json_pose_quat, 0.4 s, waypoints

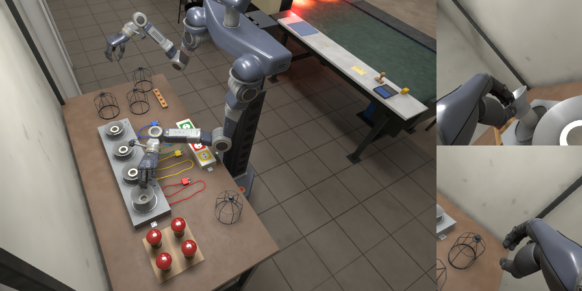R 452 -429 278, 34 5 -94, 93 14 34, 20, tips 15 29 124, 24 65 126, 7 64 125, -10 40 66, -21 39 59. L 555 256 115, 35 64 -68, -40 -56 -73, 0, tips 15 -40 124, 23 -54 125, 6 -52 126, -10 -43 56, -22 -41 51. Base. Camera 610 877 1117, -34 -52 -78, -88 48 6
{"right": {"position": [0.452, -0.429, 0.278], "rotation": [0.113, 0.643, 0.746, 0.132], "gripper": 0.020, "thumb": [0.015, 0.029, 0.124], "index": [0.024, 0.065, 0.126], "middle": [0.007, 0.064, 0.125], "ring": [-0.010, 0.040, 0.066], "little": [-0.021, 0.039, 0.059]}, "left": {"position": [0.555, 0.256, 0.115], "rotation": [0.390, -0.879, 0.262, -0.084], "gripper": 0.000, "thumb": [0.015, -0.040, 0.124], "index": [0.023, -0.054, 0.125], "middle": [0.006, -0.052, 0.126], "ring": [-0.010, -0.043, 0.056], "little": [-0.022, -0.041, 0.051]}, "base": [0.000, 0.000, 0.000]}

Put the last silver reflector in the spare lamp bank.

{"right": {"gripper": 0.021, "thumb": [0.015, 0.028, 0.124], "middle": [0.006, 0.064, 0.125], "ring": [-0.010, 0.040, 0.065], "little": [-0.021, 0.039, 0.060]}, "left": {"position": [0.555, 0.255, 0.086], "rotation": [0.389, -0.879, 0.263, -0.084], "thumb": [0.015, -0.054, 0.119], "index": [0.022, -0.047, 0.123], "middle": [0.005, -0.043, 0.121], "ring": [-0.010, -0.044, 0.056], "little": [-0.021, -0.040, 0.052]}}
